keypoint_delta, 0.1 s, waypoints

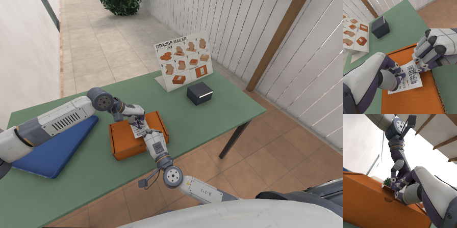R -121 534 325, -48 49 73, -19 -86 47, 0, tips 15 37 124, 17 50 125, 6 44 68, -10 41 60, -21 40 55. L -150 533 369, 3 99 -15, -79 -7 -60, 0, tips 13 -45 120, 22 -48 125, 4 -48 125, -13 -51 121, -27 -53 109. Base. Head -13 50. Camera 1411, 0 77 64, 100 0 0

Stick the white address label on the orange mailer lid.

R500500500502505497500497502t500503499i500496499m500500501r500500501l500500500 L499519500501499500501499500t501508502i500499500m500499500r500500500l500500500 B500500500 E501500
